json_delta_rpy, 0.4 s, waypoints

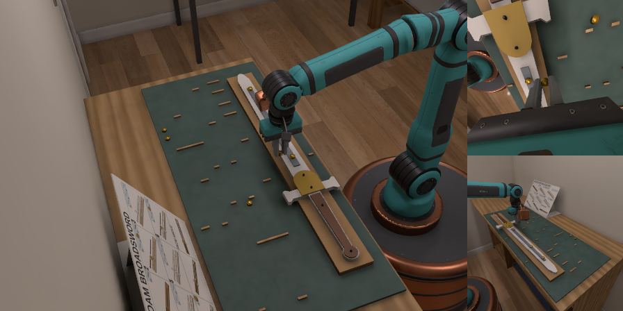R 574 113 98, 0 -1 -100, 98 19 0, 15. Base. Camera 812 1183 1167, -7 -71 -70, -99 15 -5

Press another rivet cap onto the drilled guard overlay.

{"arm": {"position": {"x": -55.4, "y": 60.0, "z": -15.7}, "rotation": {"roll": 0.5, "pitch": 0.3, "yaw": 0.1}, "grip": 0.00}}
